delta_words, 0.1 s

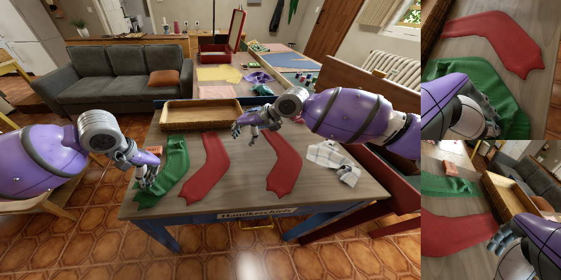R 128 389 393, 0 100 0, -77 0 64, 53, tips 15 13 124, 21 80 125, 4 81 125, -13 80 122. L -204 410 214, -25 90 -35, -54 -43 -72, 0, tips 15 -40 126, 23 -54 126, 4 -53 127, -13 -47 122. Base. Head -5 45. Camera 1267, 0 71 71, 100 0 0

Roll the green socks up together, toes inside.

R right 0 close 1t500500500i500500500m500500500r500500500 L right 4 up 1 away 6 tipnear 5 tipleft 4 open 1t501478491i498513495m501508496 B500500500 E500501
